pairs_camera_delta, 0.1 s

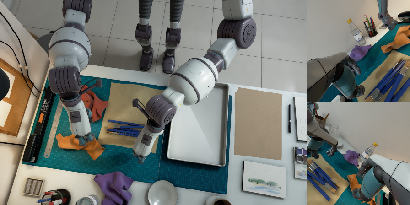R -254 102 900, -1 29 96, 7 96 -29, 42, tips 21 27 153, 30 89 155, 6 89 154. L -42 184 963, 0 29 96, 39 -88 27, 40, tips 22 -28 153, 30 -88 154, 6 -89 154. Base. Camera 1038, 1 -29 -96

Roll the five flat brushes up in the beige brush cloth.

R: position x=+18 y=+16 z=+4 rotation rx=-0.5 ry=-0.4 rz=-1.4 grip=+1 thumb thumb_x=+0 thumb_y=-1 thumb_z=+0 index index_x=+0 index_y=+1 index_z=-1 middle middle_x=+0 middle_y=+1 middle_z=+0 | L: position x=-2 y=+4 z=+2 rotation rx=+0.0 ry=+0.3 rz=+1.0 grip=+2 thumb thumb_x=+0 thumb_y=+2 thumb_z=+0 index index_x=+0 index_y=-1 index_z=+0 middle middle_x=+0 middle_y=+0 middle_z=+0 | base forward=+0 left=+0 turn_left=+0.0
